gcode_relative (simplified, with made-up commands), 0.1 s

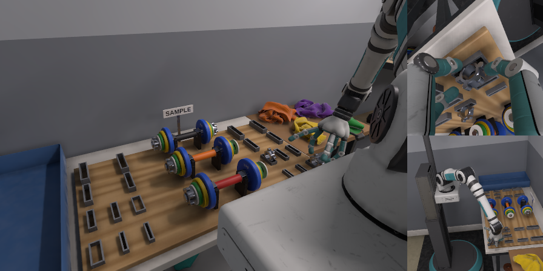R 426 -386 70, -1 42 -91, -1 91 42, 158, tips 0 -43 147, 33 -11 146, 69 95 129, -69 94 129, -33 -11 147. Base. Camera -9 324 561, 76 -41 -50, -46 -89 1

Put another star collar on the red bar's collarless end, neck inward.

M100 (index) -4.1 0.6 0.7
M100 (little) 3.8 0.9 0.6
